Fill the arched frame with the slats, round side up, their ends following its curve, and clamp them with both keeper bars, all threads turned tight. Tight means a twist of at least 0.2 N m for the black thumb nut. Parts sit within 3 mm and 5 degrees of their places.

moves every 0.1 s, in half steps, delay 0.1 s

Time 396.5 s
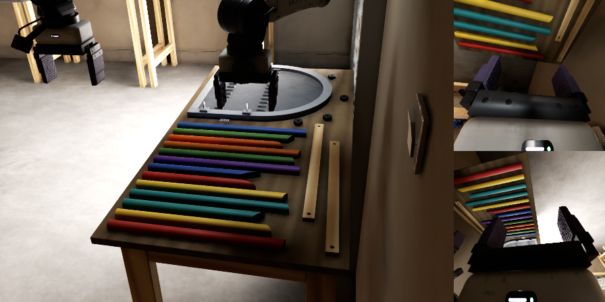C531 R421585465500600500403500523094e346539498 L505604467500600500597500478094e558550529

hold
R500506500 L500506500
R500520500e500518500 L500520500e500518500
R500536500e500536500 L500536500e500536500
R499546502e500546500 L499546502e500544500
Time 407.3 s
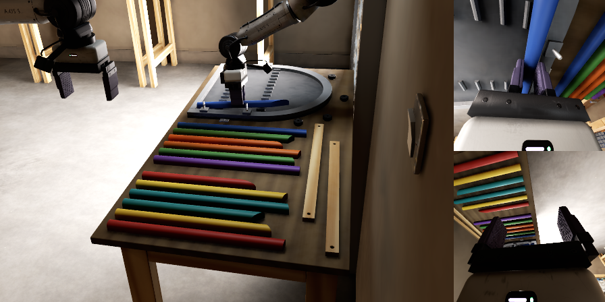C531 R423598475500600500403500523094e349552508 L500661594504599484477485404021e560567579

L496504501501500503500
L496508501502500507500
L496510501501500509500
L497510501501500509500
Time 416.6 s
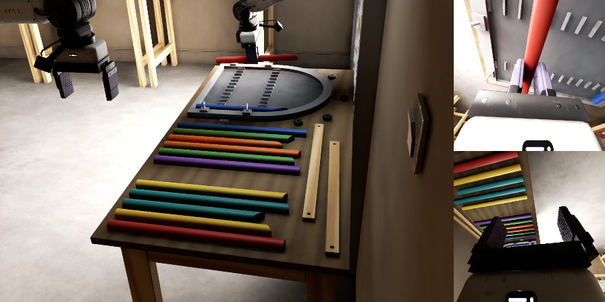C531 R423598475500600500403500523094e349552508 L516646663510599511479513403021e557560604

L521522572
L515542547
L505554523
L500554506
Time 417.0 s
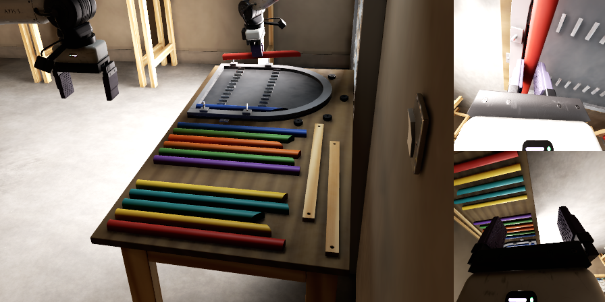C531 R423598475500600500403500523094e349552508 L520651679511599513479515403021e549562613

L499542497
L499526496
L494512500
L491506501
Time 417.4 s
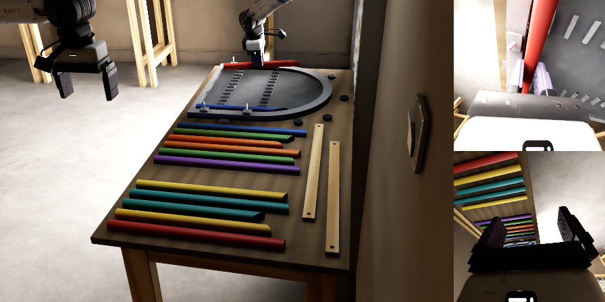C531 R423598475500600500403500523094e349552508 L520660680511599513479515403021e544566615

L493506502499500502500
L496506501e495510496
L496506501501500504500
L496510499501500509500
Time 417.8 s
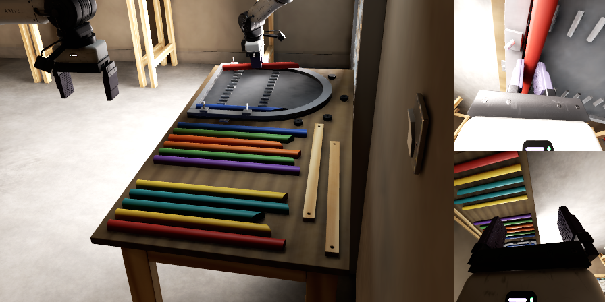C531 R424598475500600500403500523094e349552508 L519661681510599513479515403021e542568615

L498512499503500509500
L497510501501500509510
L497506501501500504503
hold
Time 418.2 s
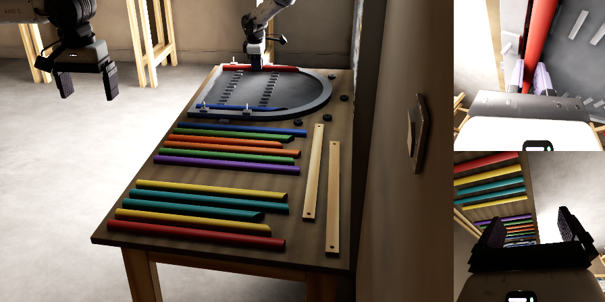C531 R424598475500600500403500523094e349552508 L519664680504599514478515404021e542569614

hold
hold
L501500498500500500500
hold
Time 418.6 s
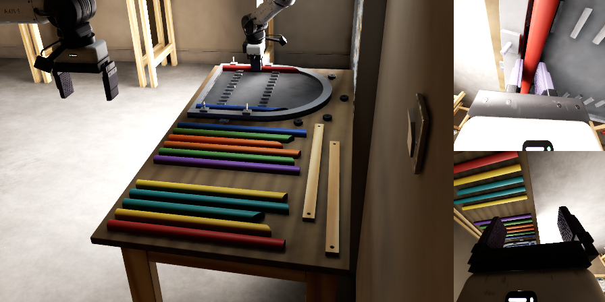C531 R423598475500600500403500523094e349552508 L519664681503599515478515404024e542569614

hold
hold
L500478500
L498454493500500500506
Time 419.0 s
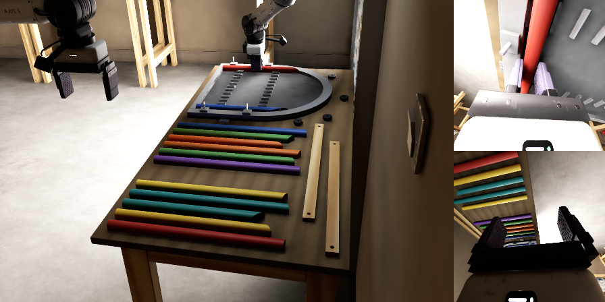C531 R423598475500600500403500523094e349552508 L519664680503599515478515404024e542569614

L495440475
L488440452
L479460422497500501500
L473486401
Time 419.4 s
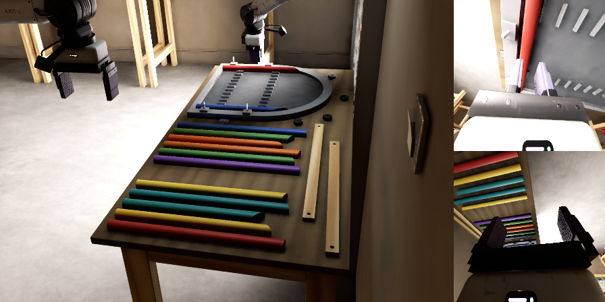C531 R423598475500600500403500523094e349552508 L517652675504599515478515404024e551563609

L471500392497500501500e530502438
L472502390496500501500e526504439
L471502392e522502444
L471500394e519502447
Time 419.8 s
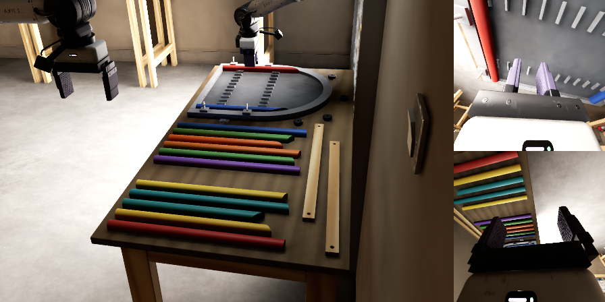C531 R423598475500600500403500523094e349552508 L512650652503599513478513403030e559562596

L471500392497500501500e517502447
L471502392e513504447
L471500394497500501500e509504451
L471500394496500501500e508504450
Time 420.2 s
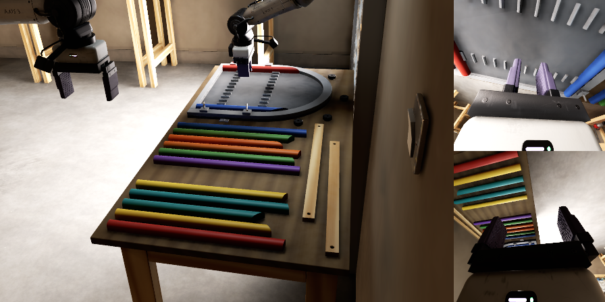C531 R424598475500600500403500523094e349552508 L506650629503599512477512403030e563562584

L471500392
L471500392497500501500
L471502392497500501500
L473500395497500501500
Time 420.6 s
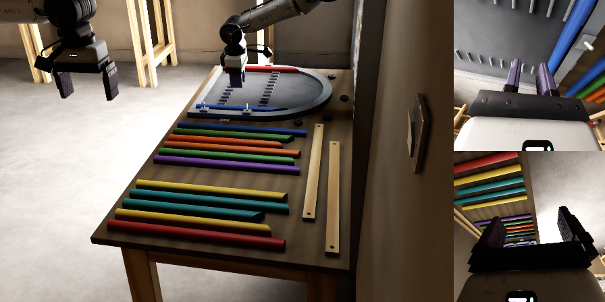C531 R423598475500600500403500523094e349552508 L500650605502600510477510403030e564563573

L471500394
L473500395498500499500
L471500392496500501500
L471500392
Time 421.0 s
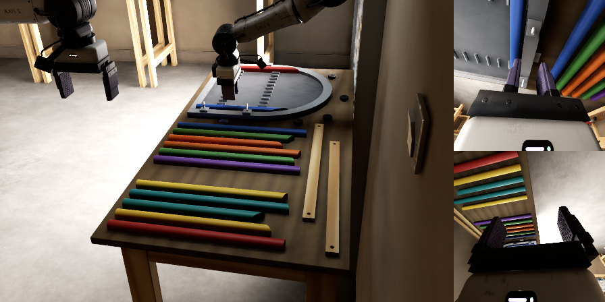C531 R423598475500600500403500523094e349552508 L494650581502600508477509403030e563565563

L471500394
L471500394497500501500
L473500393
L473500393
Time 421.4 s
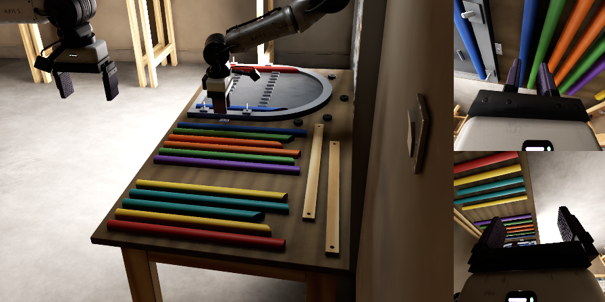C531 R423598475500600500403500523094e349552508 L487650558501600506477506403030e561568553

L471500394498500499500
L469498394496500501500
L471498394e473512447
L473500393
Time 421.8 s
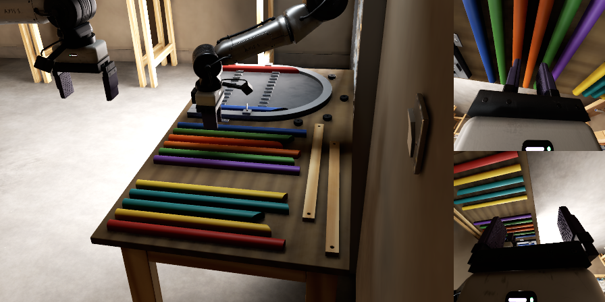C531 R423598475500600500403500523094e349552508 L481649534501600505477505403030e555572543

L471500392497500501500
L471500394
L473498395498500499500
L473498393496500499500
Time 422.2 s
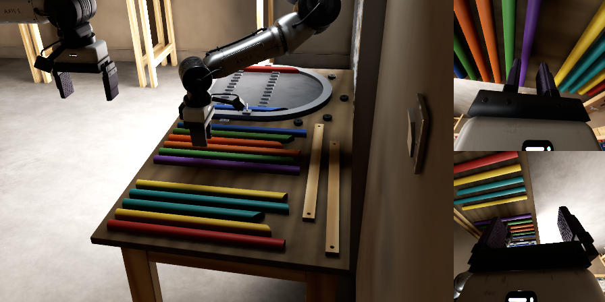C531 R423598475500600500403500523094e349552508 L475649510500600503477503403030e548574532

L471498394496500501500
L471500394
L471500394497500501500
L473498399
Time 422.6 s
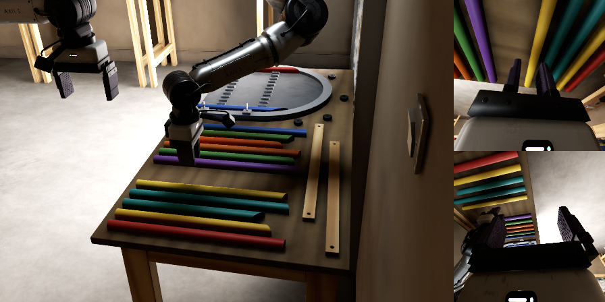C531 R423598475500600500403500523094e349552508 L469649487500600502477502403030e538577521

L479498420
L487498443498500499500
L493500470
hold
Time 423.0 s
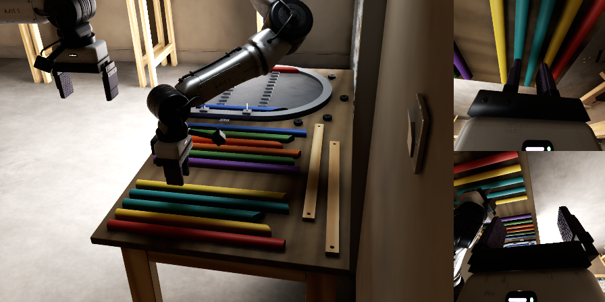C531 R423598475500600500403500523094e349552508 L465649469500600501477501403030e529578512

hold
hold
L510518495
L518536491
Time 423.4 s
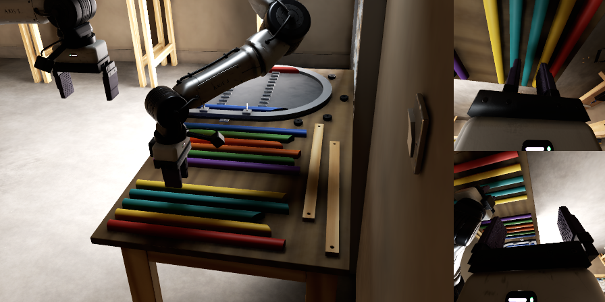C531 R423598475500600500403500523094e349552508 L464649468500600500477500403030e528578512

L519546492
L518550491
L512548495
L504542499
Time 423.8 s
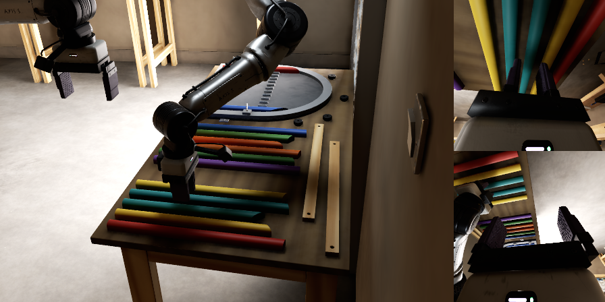C531 R423598475500600500403500523094e349552508 L468658465500600501477501403030e526580513

L500532500
L498520499
L501512498
L503506499
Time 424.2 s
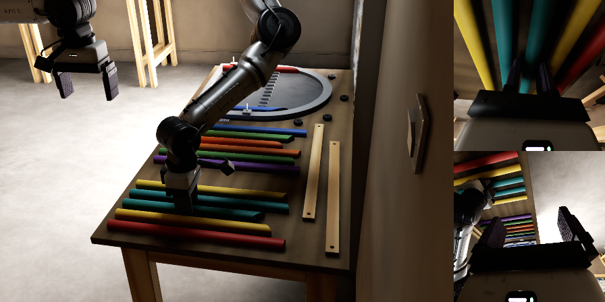C531 R423598475500600500403500523094e349552508 L469666465500600500477501403030e523582514

hold
hold
L500500500500500500470
hold
hold
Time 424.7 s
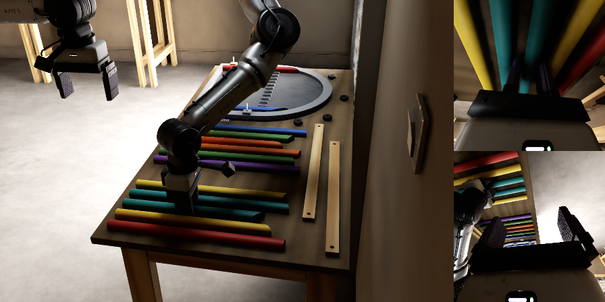C531 R423598475500600500403500523094e349552508 L469667465500600500477500403029e523582514

hold
hold
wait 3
L500478500
L499452502
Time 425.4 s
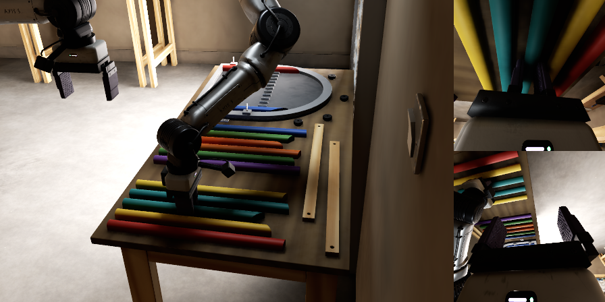C531 R423598475500600500403500523094e349552508 L469667465500600500477500403021e523582514

L505426510
L509416526
L517440560498500499500
L526474590496500501500
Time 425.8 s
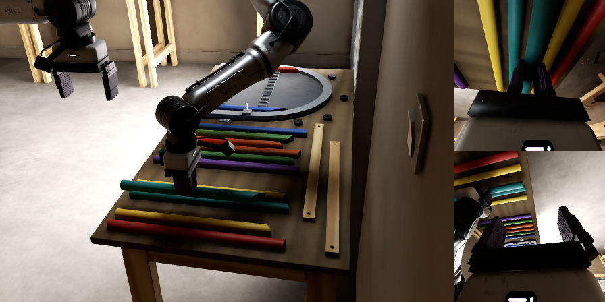C531 R423598475500600500403500523094e349552508 L470652468500600500477500403021e531577514

L531494606
L533498607498500499500
L532498605496500499500
L531500606
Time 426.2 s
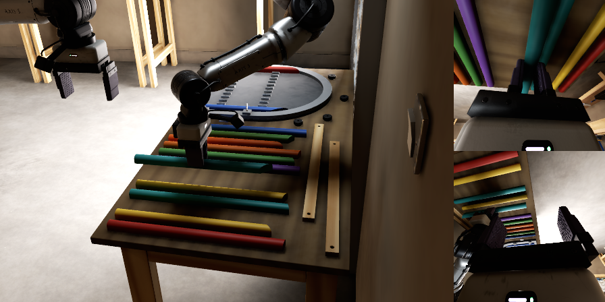C531 R424598475500600500403500523094e349552508 L476648489500600497477497403021e545574525

L531500606498500499500
L530498604496500499500
L530498604
L531498606498500499500
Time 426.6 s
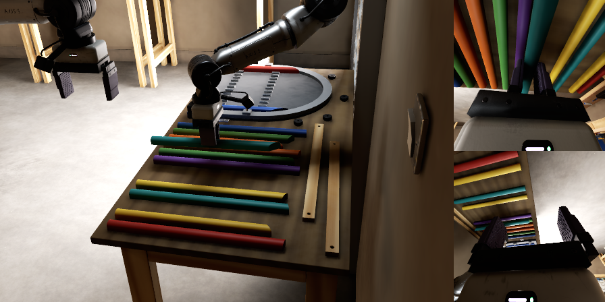C531 R423598475500600500403500523094e349552508 L483648513501600494477494403021e554570536

L532498605496500499500
L532498605496500499500
L530498604496500501500
L532498605
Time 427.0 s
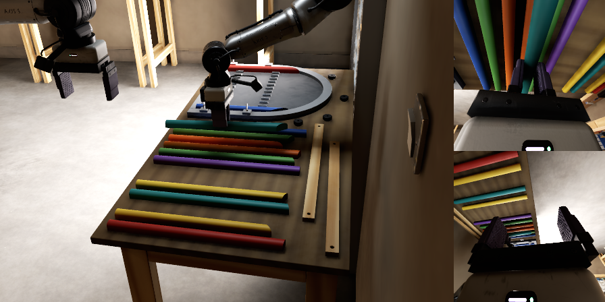C531 R423598475500600500403500523094e349552508 L489648536502600491477492403021e561565547

L532498605498500499500
L532498605496500499500
L530498604496500499500e513486540
L531498606
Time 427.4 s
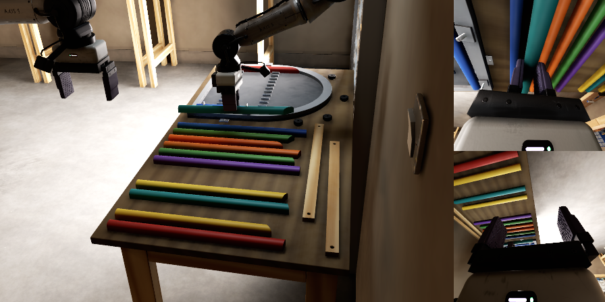C531 R423598475500600500403500523094e349552508 L496647559502599488477489403021e566561558

L532498605496500499500
L532498605
L529498601496500499500
L527504595496500499500
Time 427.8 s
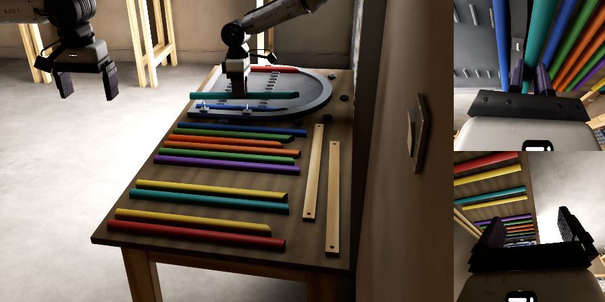C531 R423598475500600500403500523094e349552508 L503647582502599486477487404021e568558567

L521522574
L514542549
L508554521
L502554507
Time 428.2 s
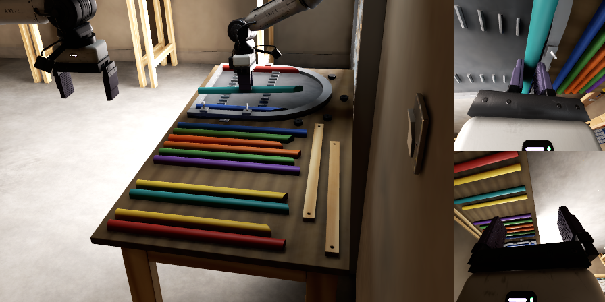C531 R423598475500600500403500523094e349552508 L507652599503599484477485404021e566559576

L500540500
L498522499
L496510501
L491506501
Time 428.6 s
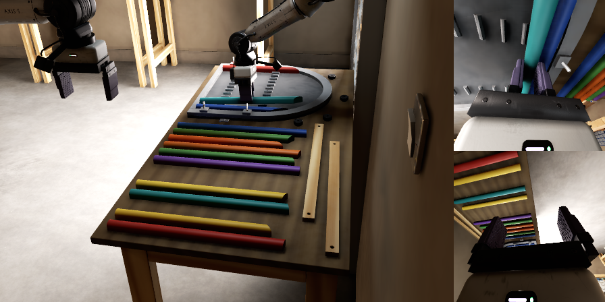C531 R423598475500600500403500523094e349552508 L507660600503599484477485404021e563564578

L491504501
L496504501499500502500
L496508501501500504500
L496510501502500507500
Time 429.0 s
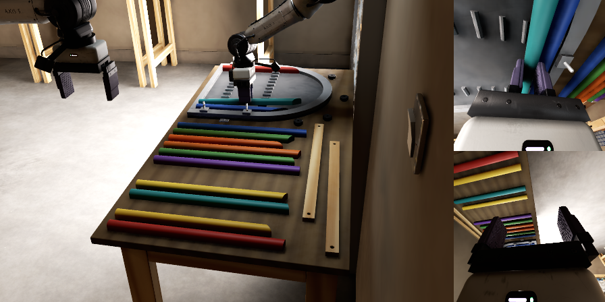C531 R424598475500600500403500523094e349552508 L506662600502599484477485404021e562565578

L496510501502500507500
L495510503500500506510
L495506503501500504503e498504493
hold
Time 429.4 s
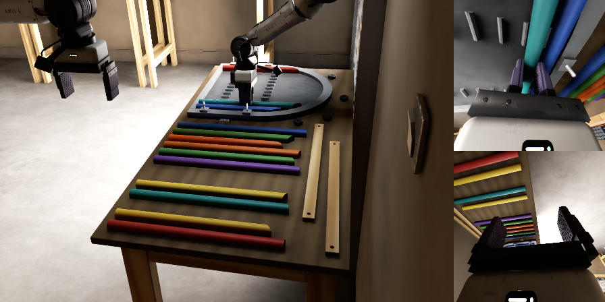C531 R424598475500600500403500523094e349552508 L506664599497599485478485404021e562565578

hold
L499500502
hold
hold
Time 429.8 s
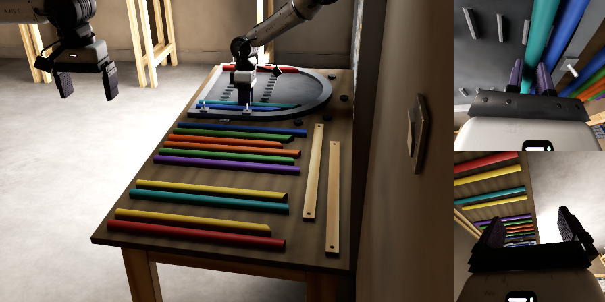C531 R423598475500600500403500523094e349552508 L506664600496599485478485404024e562565577

hold
hold
L501478503
L500456500500500500506
L492440481501500498500
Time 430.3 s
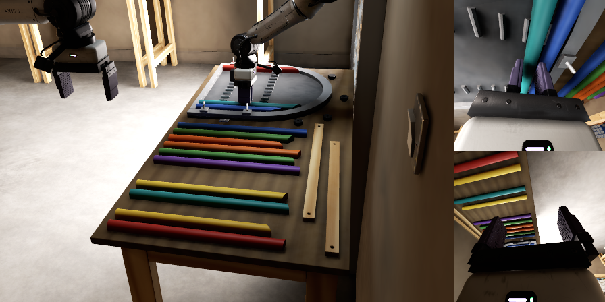C531 R423598475500600500403500523094e349552508 L506661600496599485478485404024e563564577

L480438456503500499500
L468458429504500499500
L462484410507500498500
L454498401509500499500
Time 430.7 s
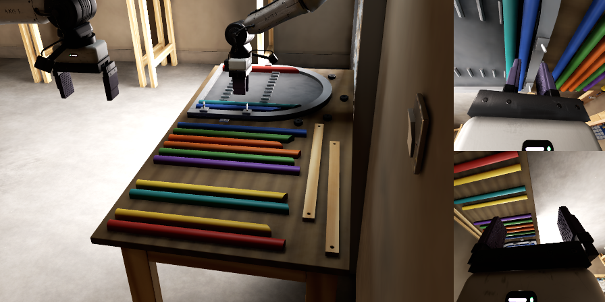C531 R424598475500600500403500523094e349552508 L501650589498599488478488403030e567559571

L454498401509500499500
L456498400507500498500
L456498400507500498500e479528447
L456498402507500498500e476528444
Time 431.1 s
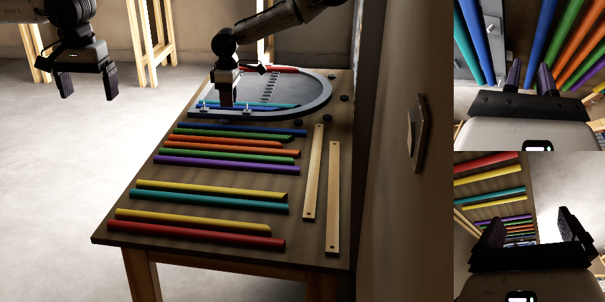C531 R423598475500600500403500523094e349552508 L492650567499600494478494403030e564564561

L458498407507500498500
L467498426506498500500
L477498448
L488500473503500499500
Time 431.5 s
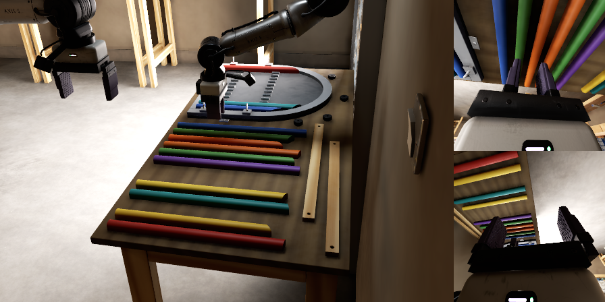C531 R423598475500600500403500523094e349552508 L483649549500600499478499402030e559570551

hold
hold
hold
hold
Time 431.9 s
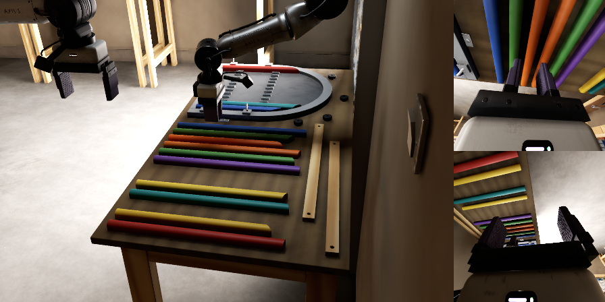C531 R423598475500600500403500523094e349552508 L483649546500600500478501402030e557571549

L508516496
L518534491
L520546490
L518550491
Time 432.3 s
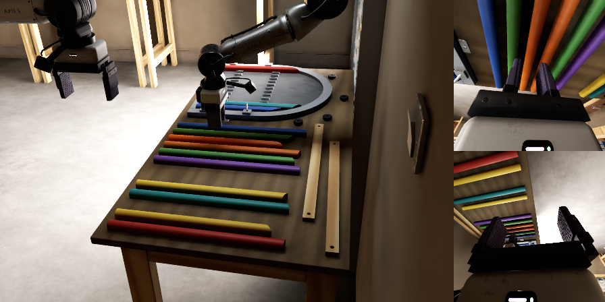C531 R423598475500600500403500523094e349552508 L485654545500600500478500402030e558571549

L510548495
L504542499
L502532501
L500522500
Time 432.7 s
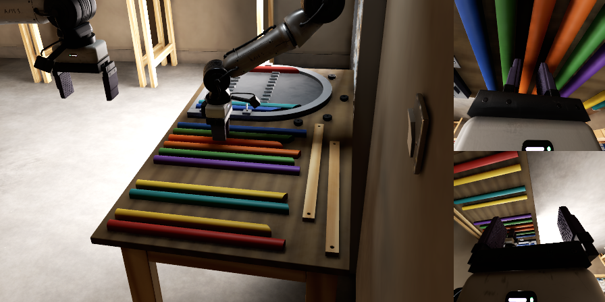C531 R423598475500600500403500523094e349552508 L487664544500600500478500402030e556573549

L500512500
L500506500
hold
hold
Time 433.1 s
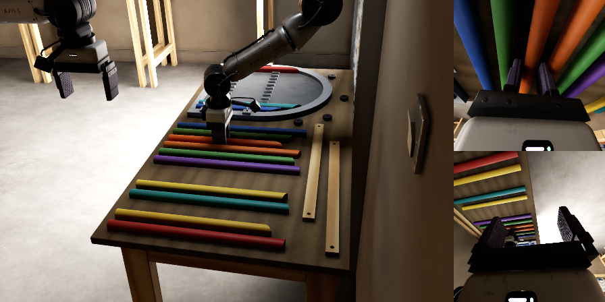C531 R423598475500600500403500523094e349552508 L487667544500600500478500402030e554575550

L501500498500502500470
hold
hold
hold
hold
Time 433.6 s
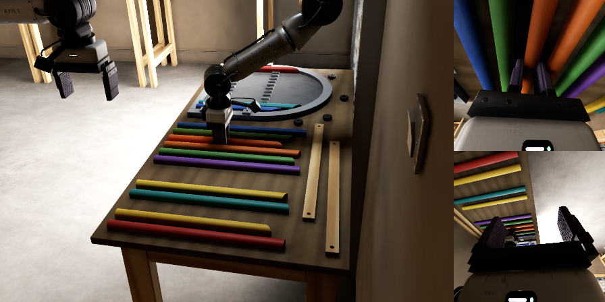C531 R423598475500600500403500523094e349552508 L487667544500600500477500403021e554575550

hold
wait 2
L500478500
L499454502
L503430509
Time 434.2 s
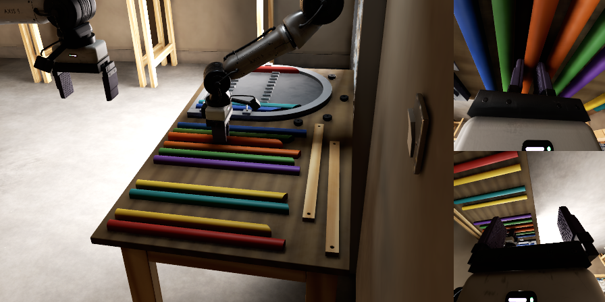C531 R423598475500600500403500523094e349552508 L487663544500600500477500403021e555574549

L506420521
L515440551
L526470584503498499500
L529488601
